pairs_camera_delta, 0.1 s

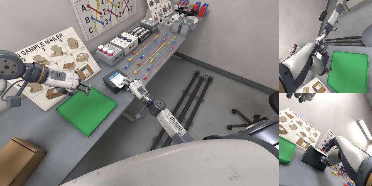R -81 -42 680, -64 -23 74, -34 -77 -54, 21, tips 15 29 124, 24 65 125, 6 66 125, -10 40 66, -21 39 59. L -259 0 500, -3 40 92, -99 13 -9, 50, tips 15 -14 125, 23 -79 125, 7 -79 125, -10 -40 66, -21 -39 59. Base. Head -19 55. Camera 612, 0 -58 -82

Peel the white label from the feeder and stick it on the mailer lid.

R: position x=-6 y=-5 z=+3 rotation rx=-0.1 ry=+0.1 rz=+0.0 grip=-3 thumb thumb_x=+0 thumb_y=+3 thumb_z=-1 index index_x=-1 index_y=-2 index_z=-1 middle middle_x=+0 middle_y=-3 middle_z=-1 ring ring_x=+0 ring_y=+0 ring_z=+0 little little_x=+1 little_y=+0 little_z=+0 | L: position x=+0 y=+0 z=+0 thumb thumb_x=+0 thumb_y=-1 thumb_z=+0 index index_x=+0 index_y=+0 index_z=+0 middle middle_x=+0 middle_y=+0 middle_z=+0 ring ring_x=+0 ring_y=+0 ring_z=+0 little little_x=+0 little_y=+0 little_z=-1 | base forward=+0 left=+0 turn_left=+0.0
